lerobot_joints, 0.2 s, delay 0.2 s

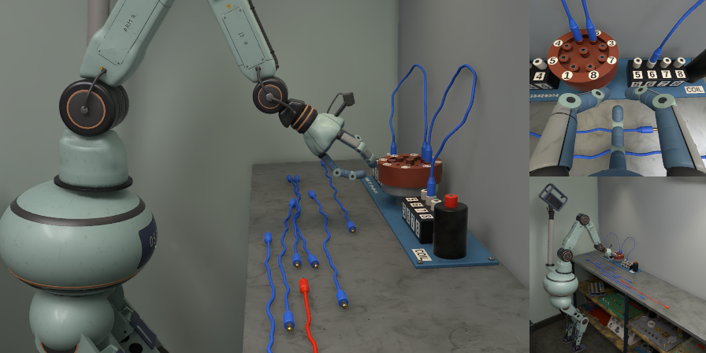R joints 3 20 130 0 -29 118, 543 -35 121, 78 -5 -63, -35 -87 -36, 25, tips 0 -21 147, 18 10 147, -18 10 147. Torso joints 276. Base. Camera 331 -1282 432, 0 97 -25, 100 -1 -5
{"j1.pos": 3.4, "j2.pos": 20.0, "j3.pos": 130.0, "j4.pos": -0.1, "j5.pos": -29.2, "j6.pos": 118.3, "grip.pos": 18, "thumb_x.pos": 0.0, "thumb_y.pos": -20.8, "thumb_z.pos": 146.9, "index_x.pos": 17.7, "index_y.pos": 10.3, "index_z.pos": 146.7, "middle_x.pos": -17.7, "middle_y.pos": 10.2, "middle_z.pos": 146.8, "t1.pos": 275.9, "forward.pos": 0.0, "left.pos": 0.0, "turn_left.pos": 0.0}

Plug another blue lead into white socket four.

{"j1.pos": -2.5, "j2.pos": 15.1, "j3.pos": 126.3, "j4.pos": 13.0, "j5.pos": -4.1, "j6.pos": 127.9, "grip.pos": 18, "thumb_x.pos": 0.0, "thumb_y.pos": -20.7, "thumb_z.pos": 146.9, "index_x.pos": 17.6, "index_y.pos": 10.3, "index_z.pos": 146.8, "middle_x.pos": -18.0, "middle_y.pos": 10.3, "middle_z.pos": 146.9, "t1.pos": 275.9, "forward.pos": 0.0, "left.pos": 0.0, "turn_left.pos": 0.0}
